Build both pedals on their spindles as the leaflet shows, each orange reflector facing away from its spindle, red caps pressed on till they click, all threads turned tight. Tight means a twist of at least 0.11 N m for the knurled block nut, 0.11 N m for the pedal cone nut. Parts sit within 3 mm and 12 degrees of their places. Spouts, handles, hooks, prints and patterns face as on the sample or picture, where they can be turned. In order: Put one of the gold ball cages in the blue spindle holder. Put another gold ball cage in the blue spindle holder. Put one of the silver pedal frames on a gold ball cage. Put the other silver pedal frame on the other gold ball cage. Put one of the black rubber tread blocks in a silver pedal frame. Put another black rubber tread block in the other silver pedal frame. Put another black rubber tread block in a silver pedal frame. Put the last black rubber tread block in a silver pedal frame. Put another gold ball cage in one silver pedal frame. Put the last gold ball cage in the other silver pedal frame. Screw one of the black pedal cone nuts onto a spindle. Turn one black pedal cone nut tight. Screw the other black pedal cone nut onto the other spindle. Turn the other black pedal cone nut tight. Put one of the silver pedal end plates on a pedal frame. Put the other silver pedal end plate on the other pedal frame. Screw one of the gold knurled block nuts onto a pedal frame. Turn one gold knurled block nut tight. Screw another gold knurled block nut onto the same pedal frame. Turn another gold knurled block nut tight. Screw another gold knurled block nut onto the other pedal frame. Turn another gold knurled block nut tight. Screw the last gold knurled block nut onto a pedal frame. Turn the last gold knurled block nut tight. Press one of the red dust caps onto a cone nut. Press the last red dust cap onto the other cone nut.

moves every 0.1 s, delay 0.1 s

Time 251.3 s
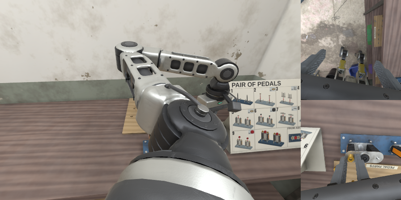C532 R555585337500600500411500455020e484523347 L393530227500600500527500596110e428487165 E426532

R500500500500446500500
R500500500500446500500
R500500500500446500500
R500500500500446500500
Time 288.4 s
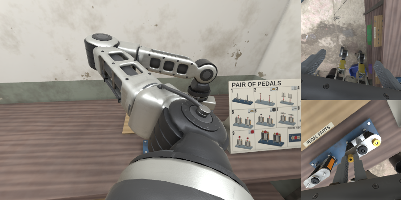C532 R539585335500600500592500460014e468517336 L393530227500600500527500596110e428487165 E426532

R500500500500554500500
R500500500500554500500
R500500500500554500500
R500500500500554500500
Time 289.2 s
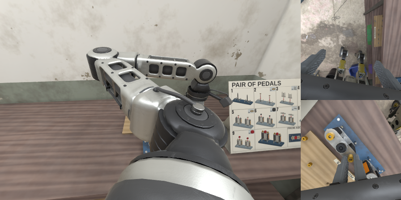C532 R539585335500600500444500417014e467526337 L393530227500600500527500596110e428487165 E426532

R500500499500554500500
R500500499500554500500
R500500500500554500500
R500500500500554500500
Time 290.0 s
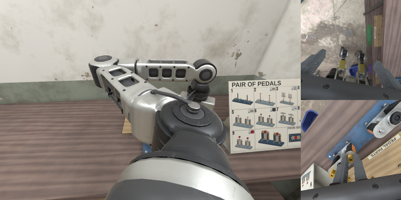C532 R539585335500600500416500554014e466531338 L393530227500600500527500596110e428487165 E426532

R500499500500531500506
R500499500500511500500
hold
R500500500500496500500
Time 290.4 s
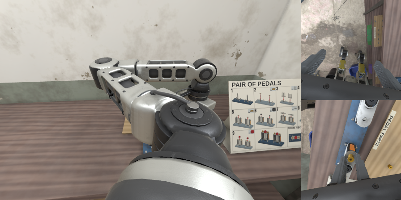C532 R539585335500600500442500582020e467533338 L393530227500600500527500596110e428487165 E426532

R500500500500477500500
R500500500500456500500
R500500500500447500500
R500500500500446500500
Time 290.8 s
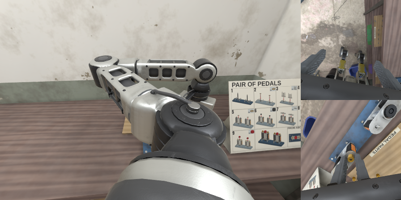C532 R539585335500600500412500548020e467532338 L394530227500600500527500596110e428487165 E426532

R500500500500446500500
R500500500500446500500e501498500
R500500500500446500500
R500500500500446500500
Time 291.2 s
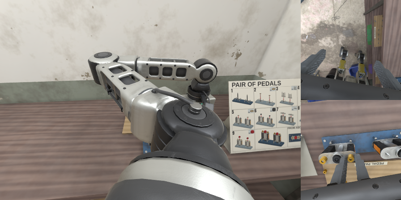C532 R539585335500600500409500459020e467529338 L393530227500600500527500596110e428487165 E426532

R500500500500446500500
R500500500500446499500
R500500500500446499500
R500500500500446500500
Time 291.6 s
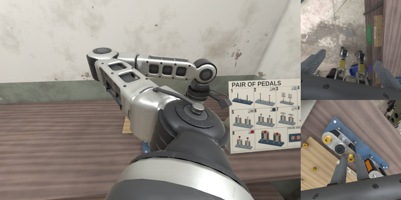C532 R539585335500600500459500409020e467526337 L393530227500600500527500596110e428487165 E426532

R500500500500446500500
R501500500500446500500
R500500500500447500500
R500500500500447500500
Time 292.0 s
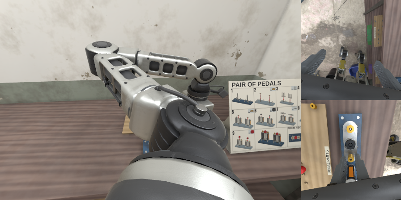C532 R539585335500600500548500412020e467521337 L393530227500600500527500596110e428487165 E426532

R500500500500446500500
R500500500500446500500
R500500500500446500500
R500500500500446500500e501493498
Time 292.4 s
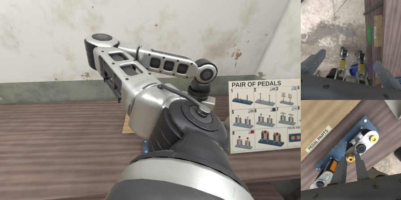C532 R539585335500600500594500465020e468517336 L393530227500600500527500596110e428487165 E426532

R500500500500446500500
R500500500500446500500
R500500500500446500500
R500500500500446500500
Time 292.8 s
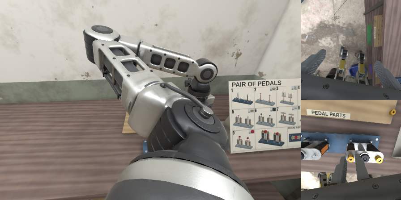C532 R539584335500600500589500545020e469513335 L394529227500600500527500596110e428487165 E426532

R500500500500446500500
R500500500500450500500
R500500500500469500500e501496499
R500500500500489500500
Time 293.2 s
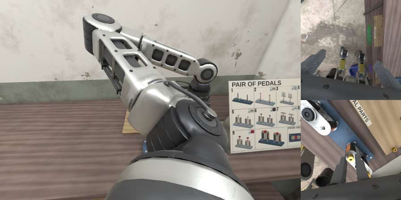C532 R539584335500600500531500595020e470507333 L394529227500600500527500596110e428487165 E426532

hold
R500500500500500500488
hold
hold
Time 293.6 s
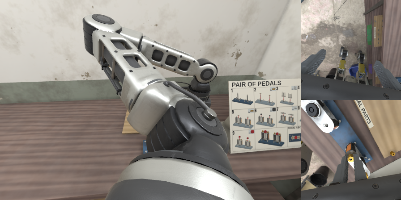C532 R539585335500600500530500596014e470508334 L394529227500600500527500596110e428487165 E426532

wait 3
R500500500500523500500
R500500500500546500500
R500500500500553500500
R500500499500554500500
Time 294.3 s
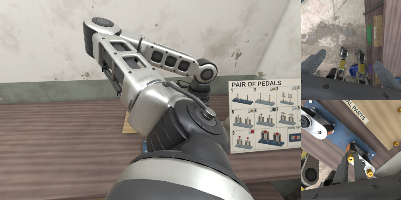C532 R539585335500600500560500580014e469510334 L393529227500600500527500596110e428487165 E426532

R500500499500554500500
R500500500500554500500
R500500500500554500500
R500500500500554500500
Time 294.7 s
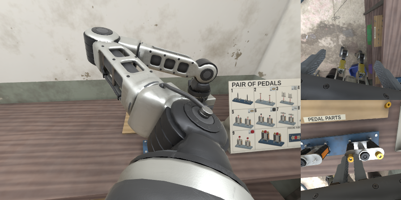C532 R539585335500600500599500510014e468514335 L393529227500600500527500596110e428487165 E426532

R500500500500554500500
R500500500500554500500e497514503
R500500500500554500500
R500500500500554500500
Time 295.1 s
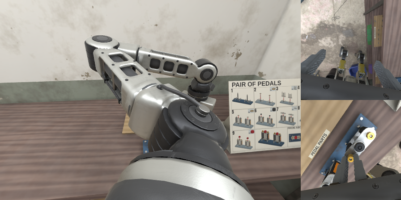C532 R539585335500600500575500434014e467519337 L394529227500600500527500596110e428487165 E426532

R500500499500554500500
R500500499500554500500
R500500500500554500500
R500500500500554500500
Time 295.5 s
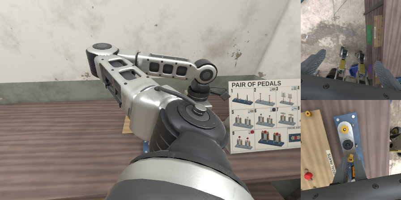C532 R539585335500600500503500400014e467523337 L393530227500600500527500596110e428487165 E426532

R500500500500554500500
R500500500500554500500
R500500500500554500500e499510501
R500500500500554500500
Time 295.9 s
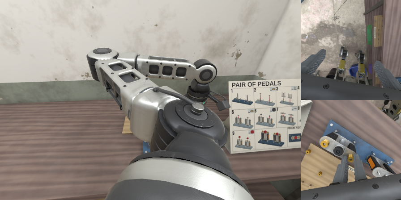C532 R539585335500600500428500430014e467527338 L393530227500600500527500596110e428487165 E426532

R500500500500554500500
R500500500500554500500
R500500500500554500500
R500500500500554500500
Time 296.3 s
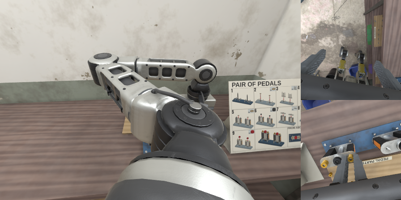C532 R539585335500600500401500515014e466531338 L393530227500600500527500596110e428487165 E426532

R500500500500554500500
R500499500500551500510
R500499500500531500506
R500499499500511500500
